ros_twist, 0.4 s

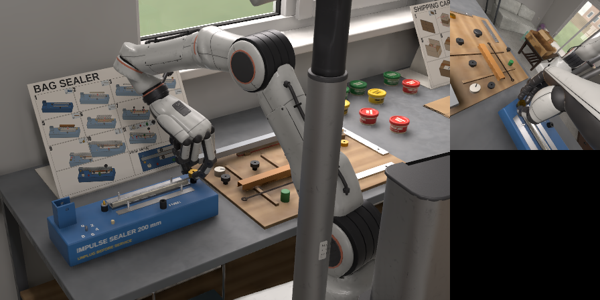R 560 95 101, 0 -1 -100, -80 -60 0, 14, tips 21 49 177, 35 85 178, 9 84 178, -14 58 82, -30 58 74. Base. Camera -729 631 887, 80 -39 -47, -43 -90 1

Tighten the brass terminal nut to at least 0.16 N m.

twist: {linear: {x: 0.000, y: -0.004, z: -0.001}, angular: {x: 0.00, y: -0.02, z: -1.87}}
gripper: {position: 0.000}
thumb: {thumb_x: 0.000, thumb_y: 0.000, thumb_z: 0.000}
index: {index_x: 0.000, index_y: 0.000, index_z: 0.000}
middle: {middle_x: 0.000, middle_y: 0.000, middle_z: 0.000}
ring: {ring_x: 0.000, ring_y: 0.005, ring_z: -0.003}
little: {little_x: -0.002, little_y: 0.003, little_z: -0.003}
cmd_vel: {linear: {x: 0.000, y: 0.000}, angular: {z: 0.000}}
